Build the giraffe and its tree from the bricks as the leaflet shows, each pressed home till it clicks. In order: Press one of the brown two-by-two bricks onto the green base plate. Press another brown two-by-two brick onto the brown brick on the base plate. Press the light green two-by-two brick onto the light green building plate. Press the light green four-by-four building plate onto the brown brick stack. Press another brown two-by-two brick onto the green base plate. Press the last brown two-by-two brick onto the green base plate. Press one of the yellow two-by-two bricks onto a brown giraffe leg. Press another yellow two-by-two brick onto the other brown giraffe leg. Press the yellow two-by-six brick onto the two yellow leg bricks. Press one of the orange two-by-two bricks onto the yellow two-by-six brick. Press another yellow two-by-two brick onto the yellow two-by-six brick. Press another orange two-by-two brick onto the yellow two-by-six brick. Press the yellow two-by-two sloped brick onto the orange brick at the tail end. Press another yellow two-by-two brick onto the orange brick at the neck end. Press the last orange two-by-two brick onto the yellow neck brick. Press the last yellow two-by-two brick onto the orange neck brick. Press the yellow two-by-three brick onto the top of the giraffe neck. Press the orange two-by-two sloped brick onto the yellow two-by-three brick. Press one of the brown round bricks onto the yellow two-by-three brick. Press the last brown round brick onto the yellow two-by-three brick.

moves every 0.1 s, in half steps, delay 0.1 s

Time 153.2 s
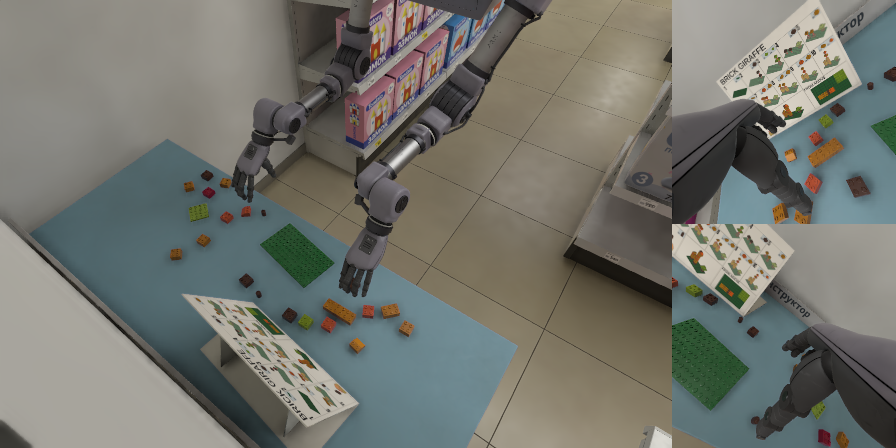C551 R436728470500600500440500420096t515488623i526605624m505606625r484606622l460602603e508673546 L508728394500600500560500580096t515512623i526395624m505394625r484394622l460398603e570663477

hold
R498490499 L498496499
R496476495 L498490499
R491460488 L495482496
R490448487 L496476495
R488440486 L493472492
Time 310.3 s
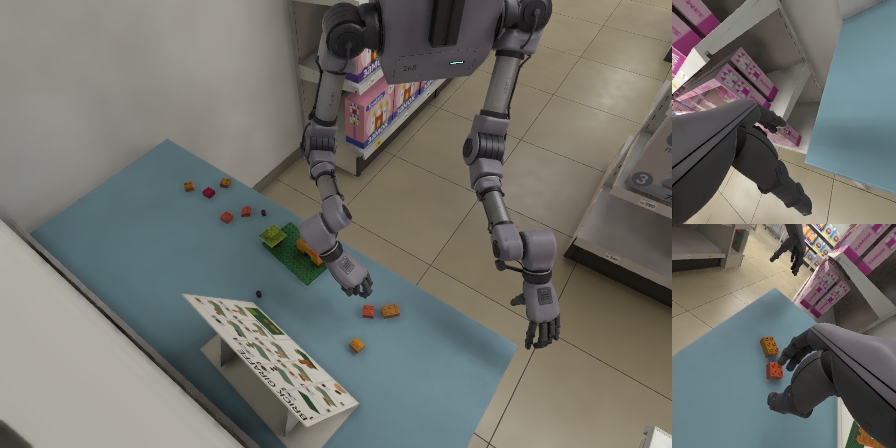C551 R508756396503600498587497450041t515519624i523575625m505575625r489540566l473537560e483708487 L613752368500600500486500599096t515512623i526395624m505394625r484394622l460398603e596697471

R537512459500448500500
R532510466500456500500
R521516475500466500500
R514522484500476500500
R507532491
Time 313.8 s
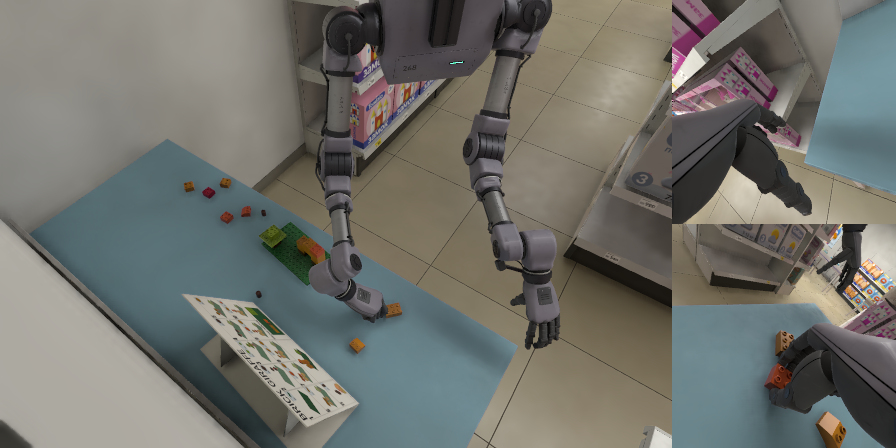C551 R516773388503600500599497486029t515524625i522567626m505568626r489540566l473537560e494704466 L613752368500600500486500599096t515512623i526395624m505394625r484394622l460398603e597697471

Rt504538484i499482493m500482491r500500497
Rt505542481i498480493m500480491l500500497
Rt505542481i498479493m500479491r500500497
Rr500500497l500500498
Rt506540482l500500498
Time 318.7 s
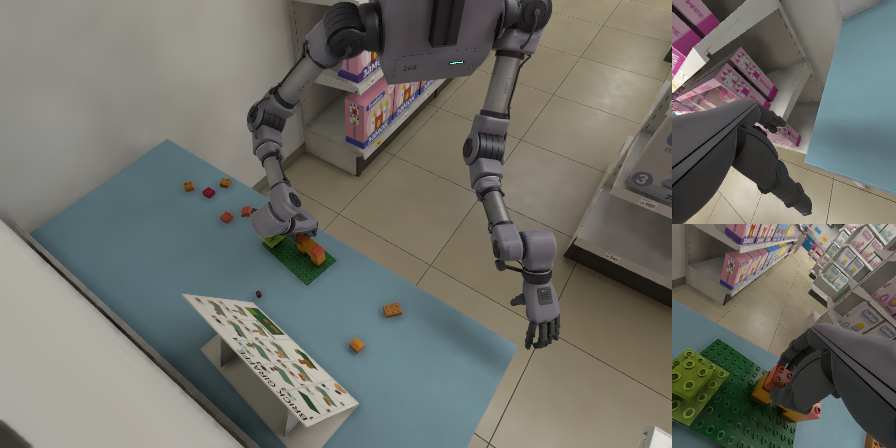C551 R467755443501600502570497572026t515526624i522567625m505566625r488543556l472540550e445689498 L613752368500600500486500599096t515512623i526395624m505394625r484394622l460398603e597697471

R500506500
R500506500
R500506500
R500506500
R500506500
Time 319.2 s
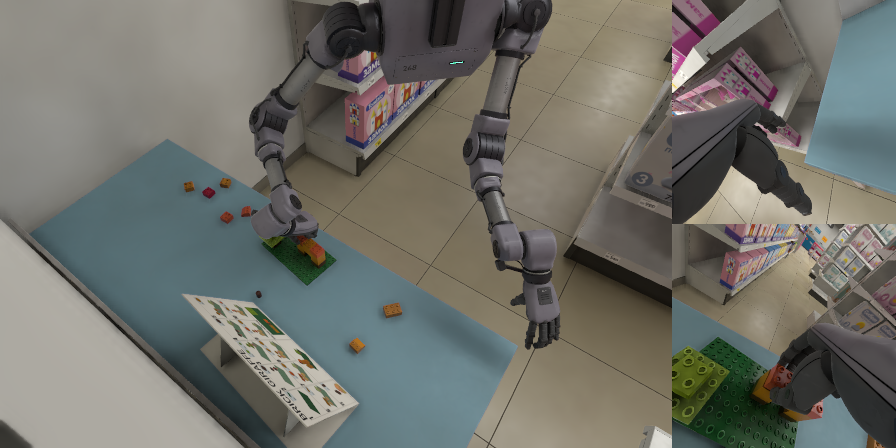C551 R467756443501600503570497572026t515526624i522567625m505566625r488543556l472540550e446690498 L613752368500600500486500599096t515512623i526395624m505394625r484394622l460398603e597697471

R500508502
R500510502
Rt504529490i499485495m500486494
Rt504530489i499484495m500485494
hold
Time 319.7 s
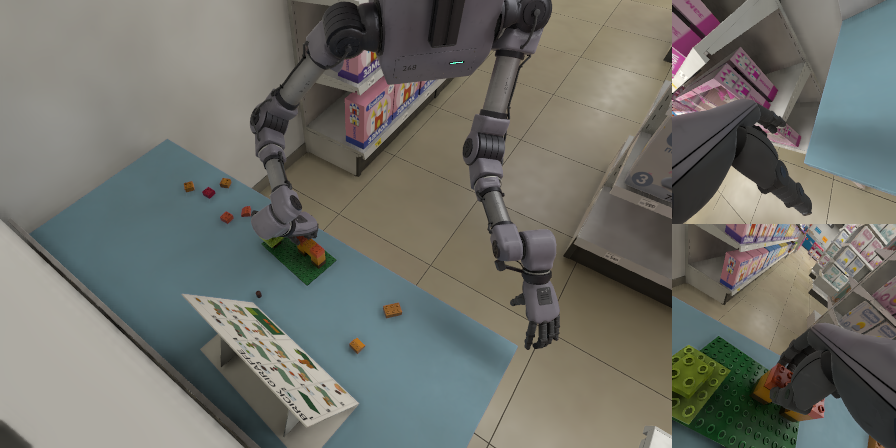C551 R467757443501600502570497572026t515526624i522566625m505566625r488543556l472540550e446690498 L613752368500600500486500599096t515512623i526395624m505394625r484394622l460398603e597697471

Rt504532488i499484495m500484494
hold
R500510502
R502514502
R502518504
R502518504
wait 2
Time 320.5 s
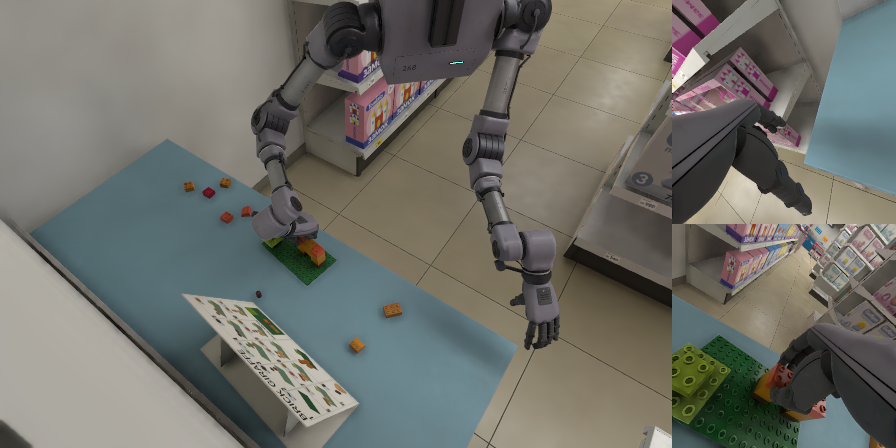C551 R467758443501600502569498572025t515526624i522566625m505566625r488543556l472540550e447691498 L612752368500600500486500599096t515512623i526395624m505394625r484394622l460398603e597697471

R500508502t502525492i499487496m500488495
R500500502t501509498i500496499m500496499
R500498500t500499500i500501500m500500501
Rm500501500
R500500500i500501500
R500498500t500500499m500501499
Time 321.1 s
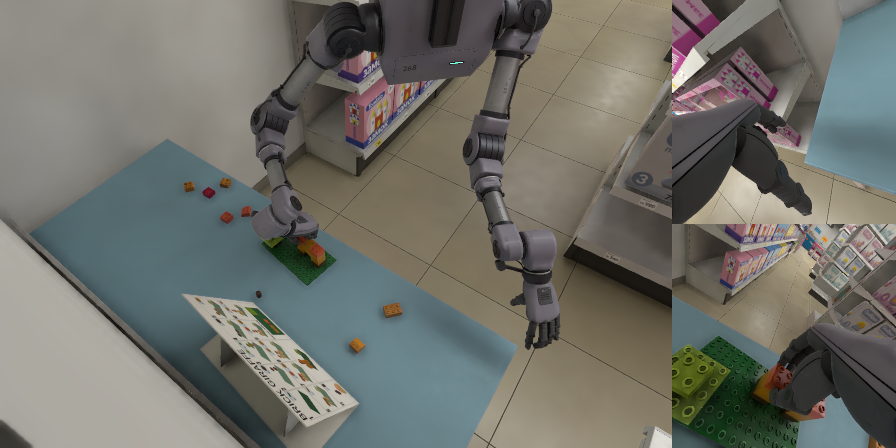C551 R467757443501600502570497572030t515524624i522568625m505568625r488543556l472540550e446690498 L613752368500600500486500599096t515512623i526395624m505394625r484394622l460398603e597698471

R500480500t500498500i500503500m500503500
R500460498t500494500i501506500m500507500r500499503l500499503
R501448494500504500500t500490500i501509500m500509500r500499505l500499504
R506454487500508500500t500491500i501509500m500510500r500499505l500499504
R513468474500516500500m500506500r500499506l500499505
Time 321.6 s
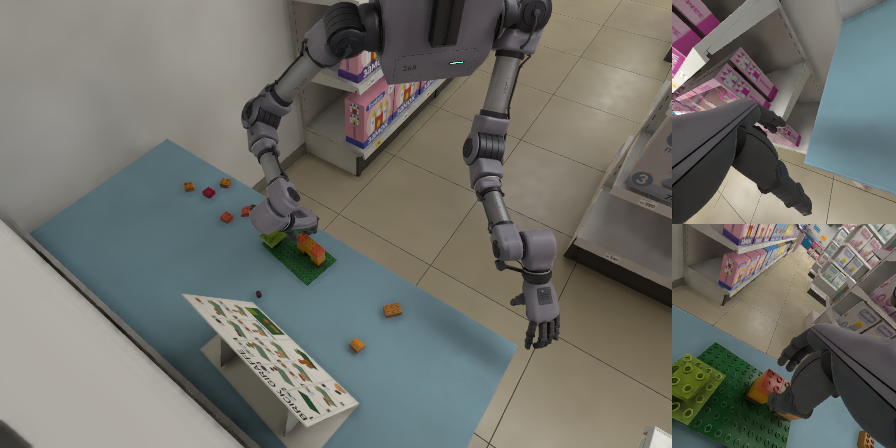C551 R468748441501600502572498570048t515515624i523577625m505578625r488542560l473539554e440684497 L613752368500600500486500599096t515512623i526395624m505394625r484394622l460398603e597697471

R521484459500524498500r500499505l500499504
R530502438500536498500r500499504l500499504
R540514418500546500500i500501500
R548522403500556500500
R551524397498558500500r500500501
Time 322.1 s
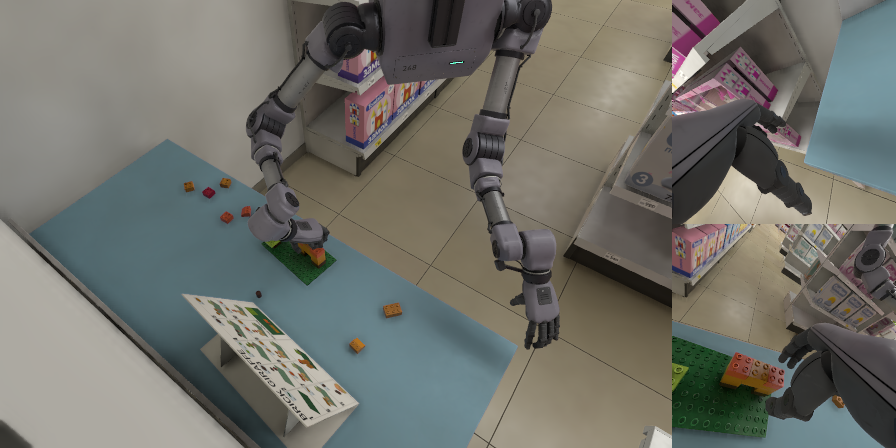C551 R476748424502600502591497542053t515512624i524581625m505580625r489540565l473538559e448691489 L613752368500600500486500599096t515512623i526395624m505394625r484394622l460398603e596697471

R551526395498560500500
R551528393498562500500
R551528395498562500500
R551526395498562500500
R553526392498562502500
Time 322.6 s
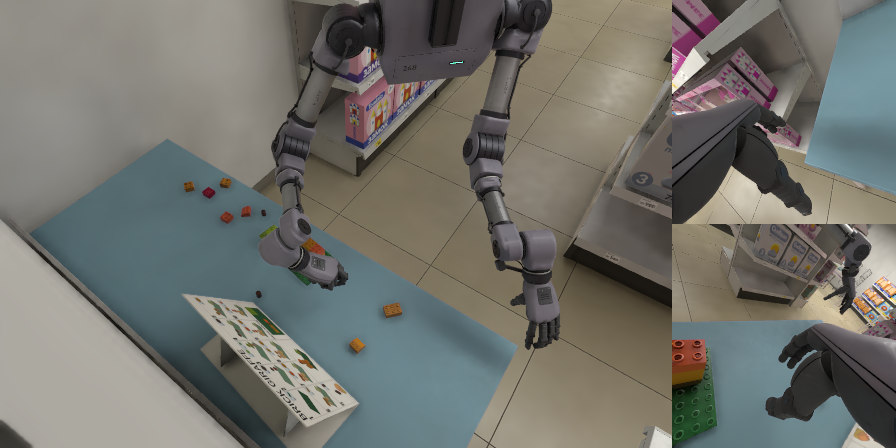C551 R489755397503600501599497489053t515512624i524581625m505580625r489540566l473538559e467700476 L613752368500600500486500599096t515512623i526395624m505394625r484394622l460398603e596697471

R551526395498560502500
R553526394498562502500
R549524397496560501500
R544522406496554501500
R538522419498546502500
